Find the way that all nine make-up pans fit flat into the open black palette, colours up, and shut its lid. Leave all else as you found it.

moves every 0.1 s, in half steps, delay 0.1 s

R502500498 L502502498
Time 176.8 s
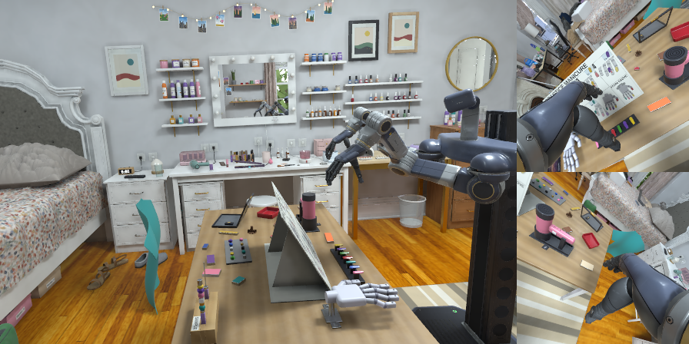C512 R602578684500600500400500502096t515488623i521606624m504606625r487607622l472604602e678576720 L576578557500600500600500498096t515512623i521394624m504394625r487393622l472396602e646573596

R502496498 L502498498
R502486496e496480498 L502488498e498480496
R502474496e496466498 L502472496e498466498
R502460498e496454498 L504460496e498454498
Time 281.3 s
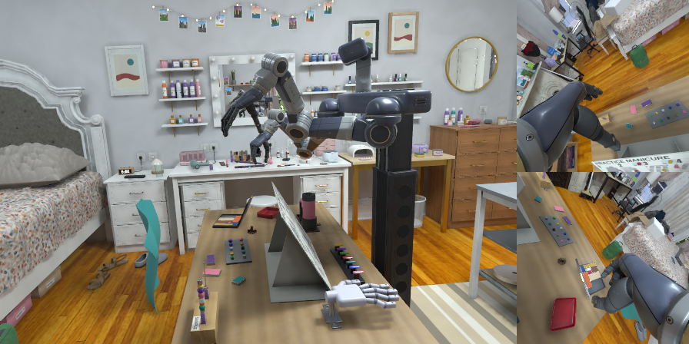C512 R502575656500600500416500446026t515518624i515576625m507544574r490540566l479539560e567571713 L488526532500600500597500523096t515512623i521394624m504394625r487393622l472396602e544529579

B488550502
B486554502
B485558502
B484562502
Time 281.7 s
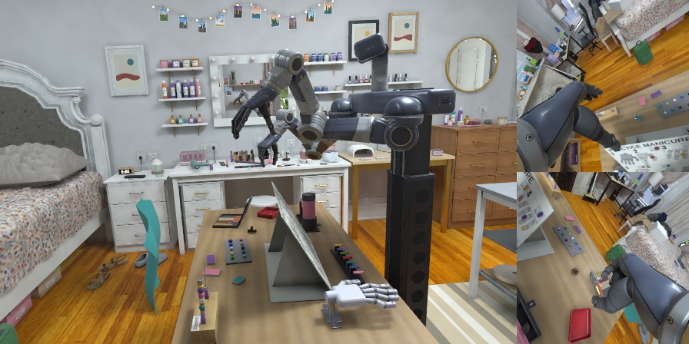C512 R511575638500600500416500445026t515518624i515576625m507544574r490540566l479539560e575571697 L498526514500600500597500523096t515512623i521394624m504394625r487393622l472396602e552529564

B483565502
B482567502
B482569502
B483569502
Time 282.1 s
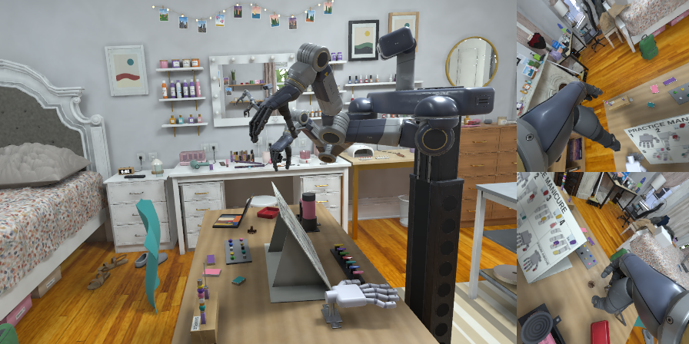C512 R524575611500600500417500445026t515518624i515576625m507544574r490540566l479539560e588571671 L512526487500600500597500524096t515512623i521394624m504394625r487393622l472396602e566529537

B483568502
B483567502
B483565502
B484562502
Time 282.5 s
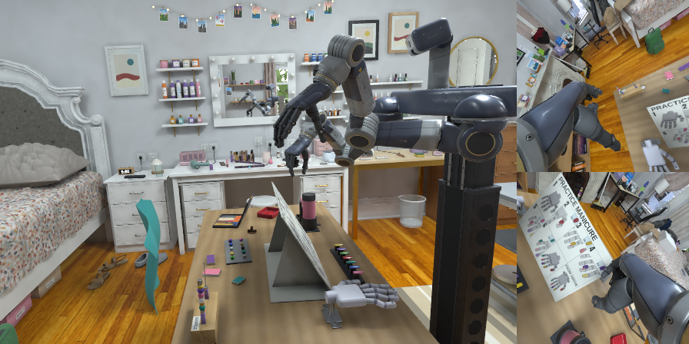C512 R539575583500600500417500444026t515518624i515576625m507544574r490540566l479539560e602571643 L527526459500600500597500524096t515512623i521394624m504394625r487393622l472396602e580529510

B485559502
B486555501
B487550501
B489544501
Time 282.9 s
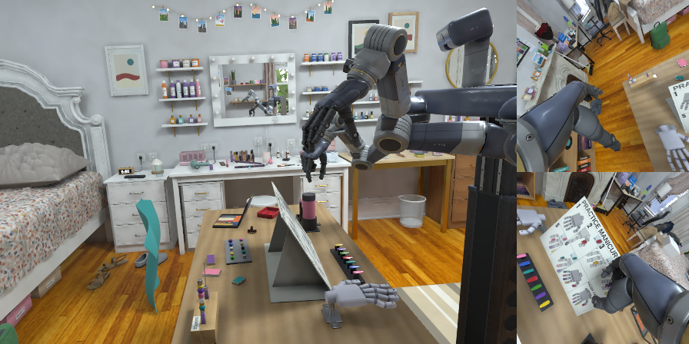C512 R553574556500600501417500444026t515518624i515576625m507544574r490540566l479539560e617571614 L542526432500600500597500525096t515512623i521394624m504394625r487393622l472396602e596529481

B491538501
B492531501
B493525501
B495518501
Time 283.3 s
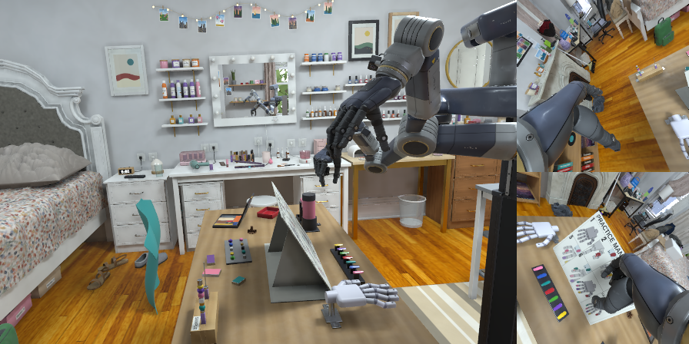C512 R560574542500600501417500444026t515518624i515576625m507544574r490540566l479539560e622571603 L549526418500600500597500525096t515512623i521394624m504394625r487393622l472396602e602529470

R502502504 B498510500
B499504499
B499504495
B498509488
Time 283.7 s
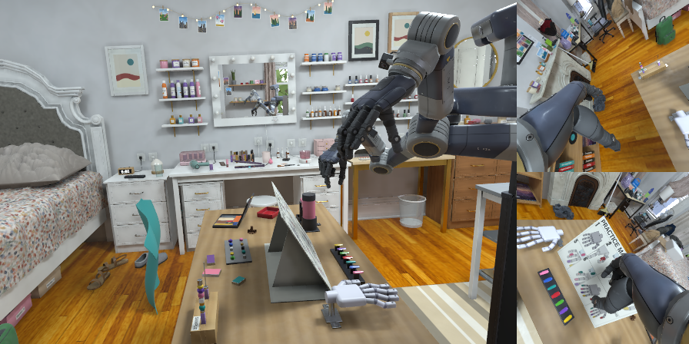C512 R562574538500600501417500444026t515518624i515576625m507544574r490540566l479539560e626571598 L552526413500600500597500525096t515512623i521394624m504394625r487393622l472396602e605529465

B498516479
B497523470
B495529463
B494534456
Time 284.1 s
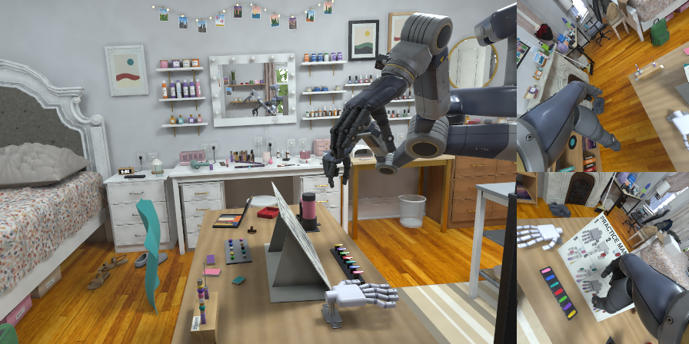C512 R568575539500600500414500449026t515518624i515576625m507544574r490540566l479539560e634571596 L550526416500600499598500519096t515512623i521394624m504394625r487393622l472396602e605529463

B495539449
B495544443
B494548437
B493552432
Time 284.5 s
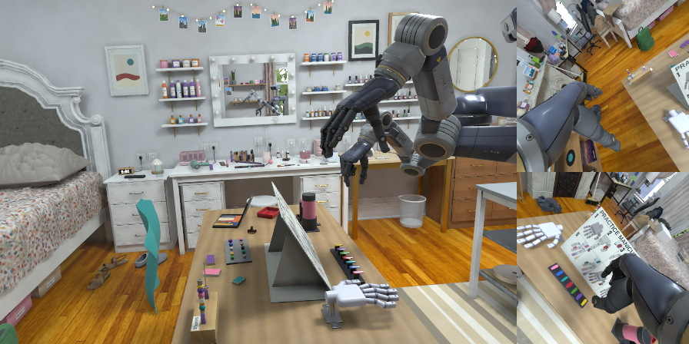C512 R585574536500600501407501464026t515518624i515576625m507544574r490540566l479539560e664572581 L546527417500600501600500502096t515512623i521394624m504394625r487393622l472396602e610529458

B493555428
B494557424
B494559421
B493562420
